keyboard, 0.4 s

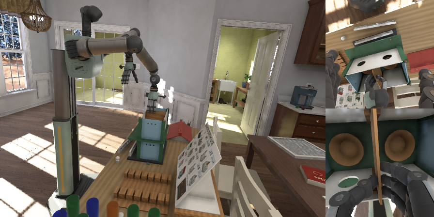R -46 381 1291, -1 99 -11, -10 -11 -99, 0, tips 0 -10 144, 23 8 146, 0 7 146, -23 7 146. L -230 193 1400, 13 99 -8, 48 1 88, 126, tips 0 76 145, 23 -74 147, 0 -74 147, -23 -74 147. Base. Camera 709, 2 27 96, 100 -9 0

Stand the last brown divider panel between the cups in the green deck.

R> a1 f18 L> x1
